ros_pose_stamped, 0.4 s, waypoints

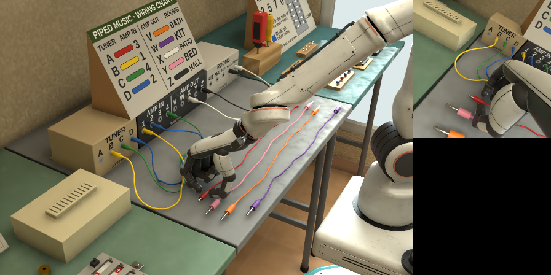R 455 238 1, -3 18 -98, 100 0 -3, 7, tips 24 46 155, 25 88 156, 9 62 105, -14 57 93, -31 56 84. Base. Camera -89 1112 800, 45 -72 -52, -85 -53 0
pose: {position: {x: 0.4554, y: 0.2377, z: 0.0010}, orientation: {x: -0.705, y: -0.704, z: -0.054, w: 0.074}}
gripper: {position: 0.0069}
thumb: {thumb_x: 0.0239, thumb_y: 0.0464, thumb_z: 0.1550}
index: {index_x: 0.0251, index_y: 0.0877, index_z: 0.1565}
middle: {middle_x: 0.0089, middle_y: 0.0615, middle_z: 0.1052}
ring: {ring_x: -0.0139, ring_y: 0.0570, ring_z: 0.0935}
little: {little_x: -0.0305, little_y: 0.0556, little_z: 0.0840}
base: {forward: 0.0000, left: 0.0000, turn_left: 0.000}

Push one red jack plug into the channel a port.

pose: {position: {x: 0.4556, y: 0.2381, z: -0.0041}, orientation: {x: -0.705, y: -0.703, z: -0.056, w: 0.075}}
gripper: {position: 0.0073}
thumb: {thumb_x: 0.0237, thumb_y: 0.0456, thumb_z: 0.1550}
index: {index_x: 0.0250, index_y: 0.0874, index_z: 0.1573}
middle: {middle_x: 0.0087, middle_y: 0.0615, middle_z: 0.1050}
ring: {ring_x: -0.0139, ring_y: 0.0571, ring_z: 0.0931}
little: {little_x: -0.0299, little_y: 0.0559, little_z: 0.0835}
base: {forward: 0.0001, left: -0.0002, turn_left: 0.000}
